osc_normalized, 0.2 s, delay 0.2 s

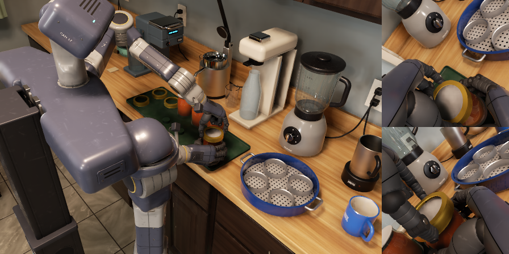R 483 -5 73, 85 42 -31, 45 -90 0, 63, tips 15 6 124, 21 83 125, 4 85 125, -12 86 122, -28 81 109. L 479 -5 124, -1 0 -100, -90 43 1, 46, tips 15 -5 125, 14 -88 126, 6 -45 63, -10 -43 56, -22 -42 51. Base. Camera -192 -668 841, 52 61 -60, 77 -64 2

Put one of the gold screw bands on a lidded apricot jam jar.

[0.000, 0.000, 0.000, 0.000, 0.000, 0.000, -0.01, 0.000, 0.000, 0.000, 0.000, 0.000, 0.000, 0.000, 0.000, 0.000, 0.000, 0.000, 0.000, 0.000, 0.000, 0.000, 0.003, 0.002, 0.003, 0.005, -0.003, -0.398, 0.36, 0.000, 0.000, 0.000, 0.000, 0.000, 0.000, 0.000, 0.000, 0.000, 0.000, 0.000, 0.000, 0.000, 0.000, 0.000, 0.000, 0.000, 0.000]
